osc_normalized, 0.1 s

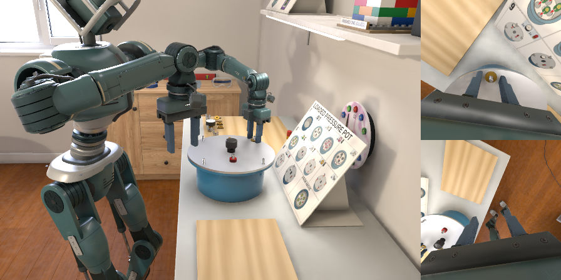R 444 -202 294, 0 0 -100, -51 -86 0, 58. L 508 263 145, -1 0 -100, 80 -60 -1, 38. Base. Camera 787 -902 635, -33 86 -39, 93 37 1

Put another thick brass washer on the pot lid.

[0.000, 0.000, 0.000, 0.000, 0.000, 0.000, -0.05, -0.001, 0.001, 0.020, 0.000, 0.000, 0.000, 0.31, 0.000, 0.000, 0.000]
